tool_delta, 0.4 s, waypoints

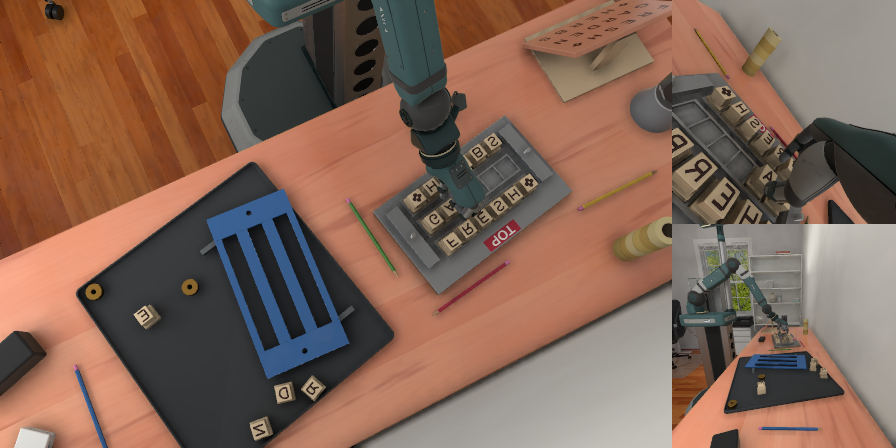R 211 1018 294, -3 100 -10, 64 -6 -77, 19, tips 15 23 124, 15 71 126, 6 43 73. Base. Camera 1849, 0 97 24, 100 0 0

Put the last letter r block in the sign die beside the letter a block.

R407540412489517541499t500500500i500500500m500500501 B500500500
